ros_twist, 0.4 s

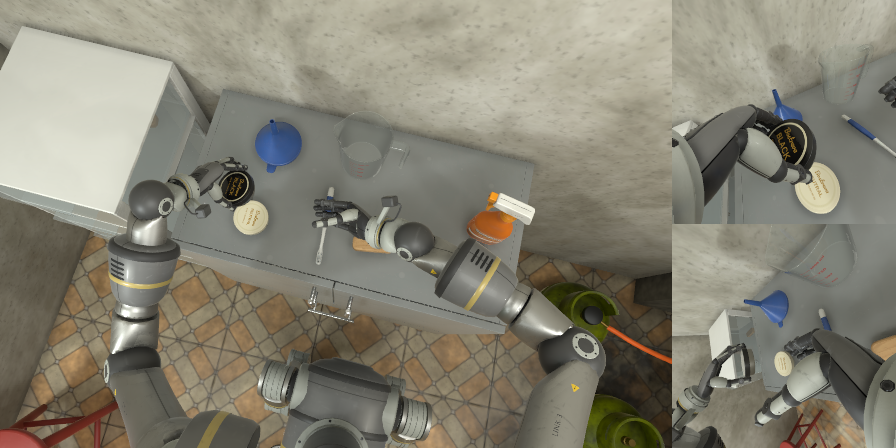R 548 161 179, -25 97 0, 60 15 -78, 81, tips 13 -10 103, 18 89 104, 3 90 105, -11 90 102, -24 88 86. L 562 347 141, -2 -42 -91, -100 1 2, 75, tips 19 -3 106, 18 -93 103, 3 -88 105, -10 -83 103, -23 -93 82. Camera 331 70 1064, 23 6 -97, 25 -97 0

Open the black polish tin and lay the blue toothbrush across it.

right_twist: {linear: {x: 0.027, y: 0.020, z: 0.013}, angular: {x: 0.57, y: 0.37, z: -0.21}}
right_gripper: {position: 0.081}
right_thumb: {thumb_x: 0.000, thumb_y: 0.000, thumb_z: 0.000}
right_index: {index_x: 0.000, index_y: 0.000, index_z: 0.000}
right_middle: {middle_x: 0.000, middle_y: 0.000, middle_z: 0.000}
right_ring: {ring_x: 0.000, ring_y: 0.000, ring_z: 0.000}
right_little: {little_x: 0.000, little_y: 0.000, little_z: 0.000}
left_twist: {linear: {x: 0.031, y: -0.151, z: 0.141}, angular: {x: -0.59, y: 0.02, z: -0.17}}
left_gripper: {position: 0.061}
left_thumb: {thumb_x: 0.000, thumb_y: 0.000, thumb_z: 0.000}
left_index: {index_x: 0.000, index_y: 0.000, index_z: 0.000}
left_middle: {middle_x: 0.000, middle_y: 0.000, middle_z: 0.000}
left_ring: {ring_x: 0.000, ring_y: 0.000, ring_z: 0.000}
left_little: {little_x: 0.000, little_y: 0.000, little_z: 0.000}
